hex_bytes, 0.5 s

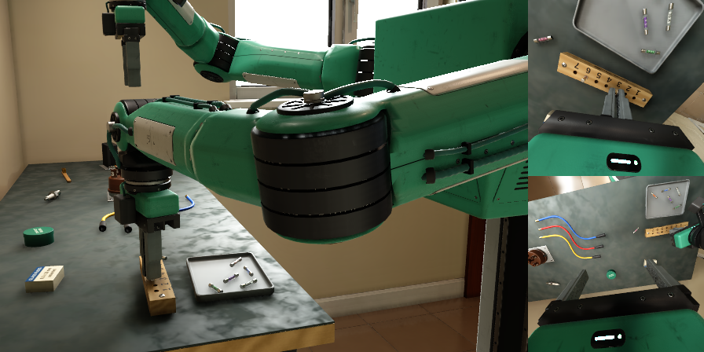R -238 10 945, 0 100 0, 30 0 -95, 110. L -164 276 705, -1 100 2, 54 2 -84, 5. Camera 1117, 0 20 98, 100 1 0

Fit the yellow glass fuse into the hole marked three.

8027FA8008008008020008017F78387F48097F9FFC
